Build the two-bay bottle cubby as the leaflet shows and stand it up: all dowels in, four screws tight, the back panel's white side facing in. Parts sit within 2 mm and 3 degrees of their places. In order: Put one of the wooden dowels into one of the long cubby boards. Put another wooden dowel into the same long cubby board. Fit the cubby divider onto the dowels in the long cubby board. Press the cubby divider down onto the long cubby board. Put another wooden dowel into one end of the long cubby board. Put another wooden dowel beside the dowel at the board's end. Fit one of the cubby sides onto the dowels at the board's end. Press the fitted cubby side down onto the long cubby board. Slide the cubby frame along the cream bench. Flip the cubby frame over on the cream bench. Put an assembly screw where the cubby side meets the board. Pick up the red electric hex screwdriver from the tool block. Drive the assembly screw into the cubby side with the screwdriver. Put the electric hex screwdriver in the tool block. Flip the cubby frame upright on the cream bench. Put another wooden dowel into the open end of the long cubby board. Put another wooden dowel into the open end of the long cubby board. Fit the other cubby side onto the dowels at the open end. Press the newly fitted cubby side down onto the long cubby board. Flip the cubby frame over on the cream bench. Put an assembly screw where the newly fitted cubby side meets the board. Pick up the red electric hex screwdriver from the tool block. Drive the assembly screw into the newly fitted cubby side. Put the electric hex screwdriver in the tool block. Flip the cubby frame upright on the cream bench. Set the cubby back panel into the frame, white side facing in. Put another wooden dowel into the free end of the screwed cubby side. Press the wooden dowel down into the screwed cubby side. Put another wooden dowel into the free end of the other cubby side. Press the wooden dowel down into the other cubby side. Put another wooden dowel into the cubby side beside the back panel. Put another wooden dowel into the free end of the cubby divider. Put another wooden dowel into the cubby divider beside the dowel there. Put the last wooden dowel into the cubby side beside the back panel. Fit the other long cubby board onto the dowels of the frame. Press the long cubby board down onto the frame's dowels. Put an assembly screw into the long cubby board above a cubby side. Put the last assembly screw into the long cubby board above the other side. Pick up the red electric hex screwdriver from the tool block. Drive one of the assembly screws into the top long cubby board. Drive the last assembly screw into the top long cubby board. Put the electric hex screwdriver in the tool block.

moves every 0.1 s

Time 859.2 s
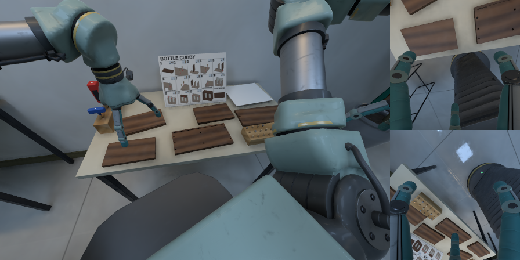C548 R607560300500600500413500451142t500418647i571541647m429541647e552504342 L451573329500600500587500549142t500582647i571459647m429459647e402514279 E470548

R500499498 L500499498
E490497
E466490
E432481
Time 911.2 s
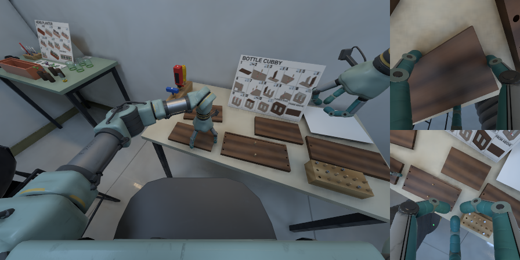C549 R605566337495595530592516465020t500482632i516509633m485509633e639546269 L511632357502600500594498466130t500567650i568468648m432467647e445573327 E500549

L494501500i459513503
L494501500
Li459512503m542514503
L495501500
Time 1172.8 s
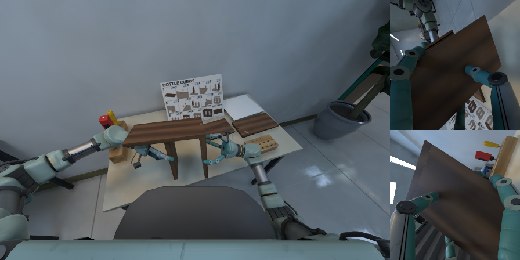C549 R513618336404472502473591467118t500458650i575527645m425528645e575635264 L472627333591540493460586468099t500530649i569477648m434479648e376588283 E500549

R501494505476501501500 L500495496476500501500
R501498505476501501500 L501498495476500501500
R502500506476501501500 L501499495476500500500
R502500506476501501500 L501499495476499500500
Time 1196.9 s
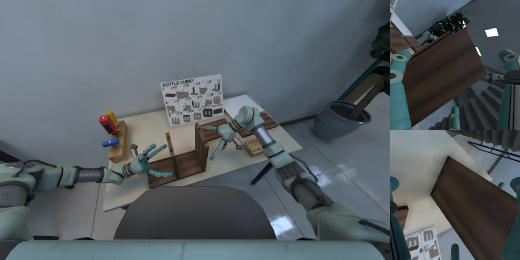C549 R521637347432571480432429480142t500399634i587550634m412551634e588612296 L465626328592472527474404491142t500589643i577456643m423456643e378588285 E500549

L472466483507503501500
L476465481511505501500
R502498499 L479464479514507502500
L483465477518508503500
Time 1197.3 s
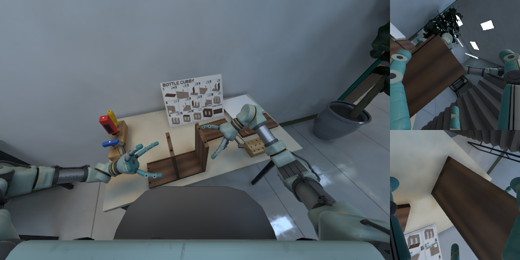C549 R522636348432571480432429480142t500399634i587550634m412551634e589611296 L457616322594472519475405481142t500589643i577456643m423456643e370580280 E500549

L486465476520509503500
L490468476522510503500
L493471476523510502500
L495475477523510502500
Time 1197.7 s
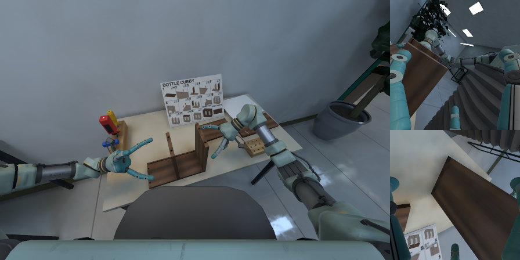C549 R522636348432571480432429480142t500399634i587550634m412551634e589611296 L453606314596472503475411462142t500589643i577456643m423456643e366573275 E500549

L496478477522510502500
L496480478522510502500
L497482478523510502500
L497485478523510501500
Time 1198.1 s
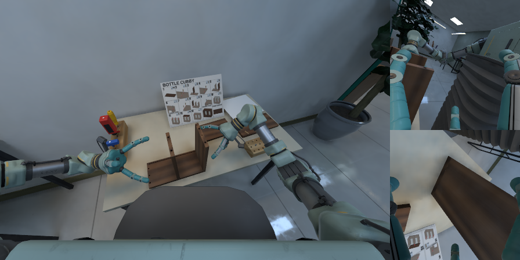C549 R522636348432571480432429480142t500399634i587550634m412551634e589611296 L452600307596475486472422444142t500589643i577456643m423456643e364569273 E500549

L497487479523509501500
L497489480523510501500
L497490480523510501500
L497492481523510501500
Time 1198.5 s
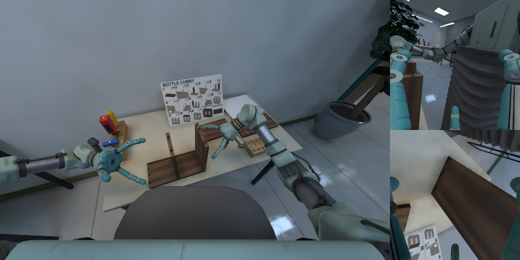C549 R522636348432571480432429480142t500399634i587550634m412551634e589611296 L451597301594481471466438430142t500589643i577456643m423456643e363566272 E500549

L497494482523510501500
L497495483523510501500
L497497484523510500500
L496498485523510500500
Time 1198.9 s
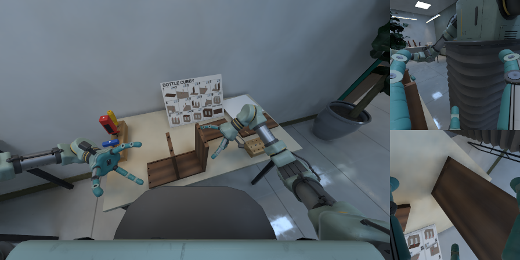C549 R522636348432571480432429480142t500399634i587550634m412551634e589611296 L449597295590491458458457420142t500589643i577456643m423456643e362564271 E500549

L496499485523511500500
L495500486523511500500
L495502488523511500500e501492506
L494503489523511500500
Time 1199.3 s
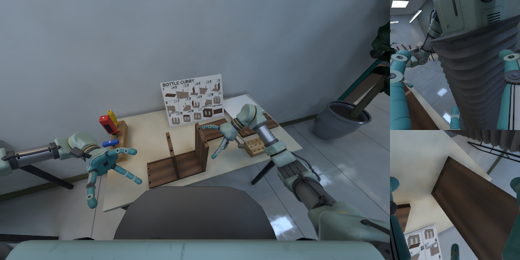C549 R522636348432571480432429480142t500399634i587550634m412551634e589611296 L447597291585502447448477417142t500589643i577456643m423456643e362562271 E500549

L494504491522511500500
L494504492522512500500
L494505493523512500500
L494506494523512500500
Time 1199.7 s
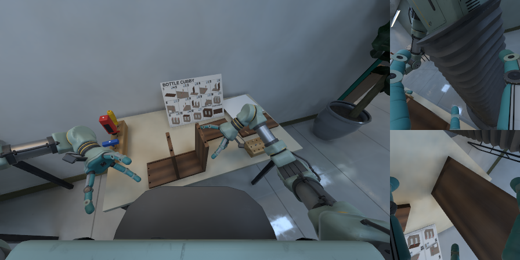C549 R522635348432571480432429480142t500399634i587550634m412551634e589611296 L445600289577516439438497421142t500589643i577456643m423456643e362560272 E500549

L493506496522512500500
L493507497522512500500
L492508499522512500500
L492508500522512500500
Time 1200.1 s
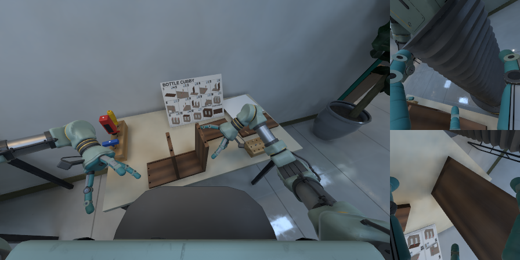C549 R522635348432571480432429480142t500399634i587550634m412551634e589611296 L442603288569531435429516432142t500589643i577456643m423456643e362558273 E500549

L493508501520512500500
L495505501515509500500
hold
hold
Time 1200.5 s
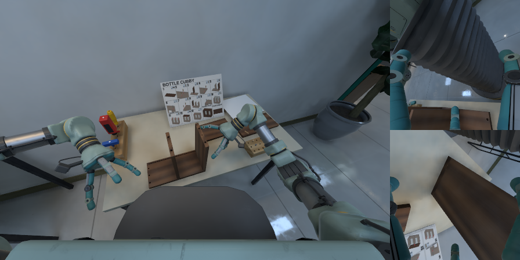C549 R522636348432571480432429480142t500399634i587550634m412551634e589611296 L440605288563541435423526442142t500589643i577456643m423456643e362557274 E500549

hold
hold
L498502501507504501500
L495505503513508501500
L493508506519512501500
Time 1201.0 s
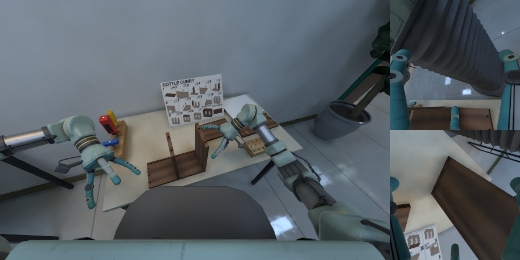C549 R522636348432571480432429480142t500399634i587550634m412551634e589611296 L439606289561545435421529446142t500589643i577456643m423456643e362557274 E500549

L492508508521513501500
L492508509521514501500
L491508511521514501500
L491508512521514501500
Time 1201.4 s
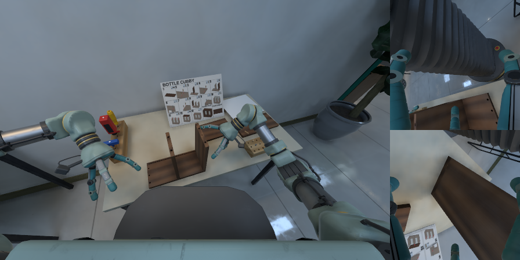C549 R522636348432571480432429480142t500399634i587550634m412551634e589611296 L436609292552560438414539466142t500589643i577456643m423456643e363555275 E500549

L491508514521514501500
L491507515521514502500
L492506516521514502500
L492505518521514503500
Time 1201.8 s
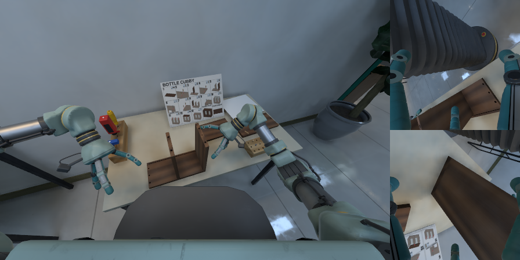C549 R522636348432571480432429480142t500399634i587550634m412551634e589611296 L432613297542573446410543488142t500589643i577456643m423456643e363554276 E500549

L492504520521515503500
L492503521520515503500e503491508
L492502522520515503500
L492501523520515504500
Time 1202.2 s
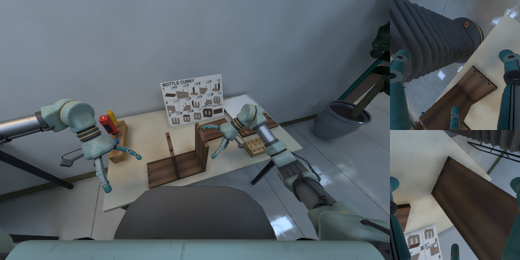C549 R522636348432571480432429480142t500399634i587550634m412551634e589611296 L429615304532585458409541512142t500589643i577456643m423456643e364552277 E500549

L492500524520515505500
L493499525520515505500
L493498526520514505500
L494496527520514505500
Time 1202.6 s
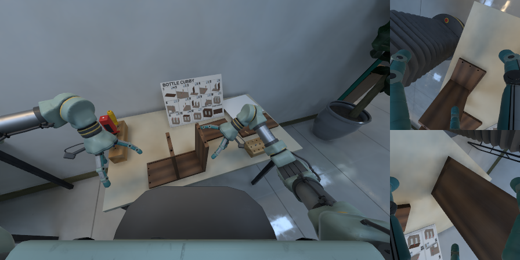C549 R522636348432571480432429480142t500399634i587550634m412551634e589611296 L426615313523594473412531535142t500589643i577456643m423456643e364550279 E500549

L494495528520515506500
L494493528519515506500
L495492528519515507500
L495490529519514507500
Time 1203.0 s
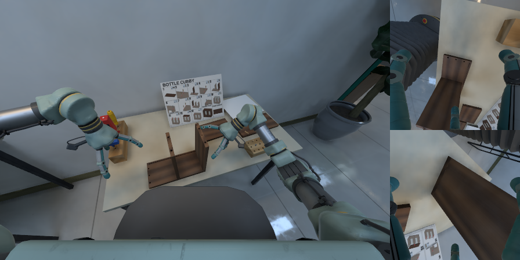C549 R522636348432571480432429480142t500399634i587550634m412551634e589611296 L424614322514599490417517554142t500589643i577456643m423456643e365548280 E500549

L496489530519514508500
L496487530519514508500
L496485530519514508500
L497484529519514509500
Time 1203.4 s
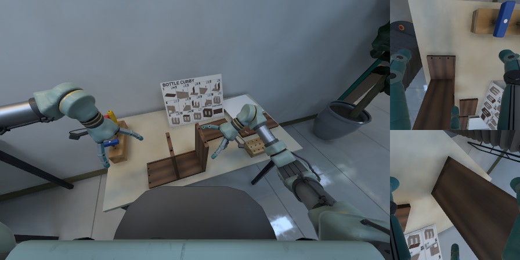C549 R522636348432571480432429480142t500399634i587550634m412551634e589611296 L422611333506599509426498568142t500589643i577456643m423456643e366546281 E500549

L498482529519514509500e504491506
L499480530519513510500e504490507
L499479529519513510500e504491506
L500478528519513511500e504491506
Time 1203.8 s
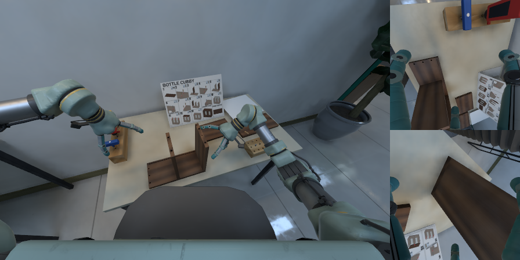C549 R522636348432571480432429480142t500399634i587550634m412551634e589611296 L421606343499596529438477575142t500589643i577456643m423456643e367543283 E500549

L500477527518512511500
L500475527518512511500
L501475526518511511500
L502477523517510511500
